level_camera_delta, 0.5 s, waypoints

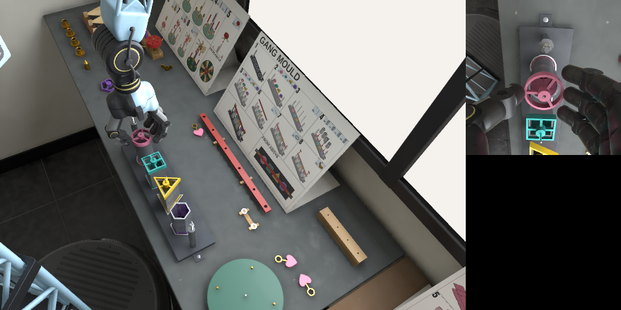R -202 774 602, 1 100 -1, 87 -1 50, 49, tips 0 -36 176, 30 31 178, 0 36 178, -30 31 178. Camera 905, 5 82 57, 100 -6 0

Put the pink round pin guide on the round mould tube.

R500513500500500500485t500502499i500501500m500495499r500501500
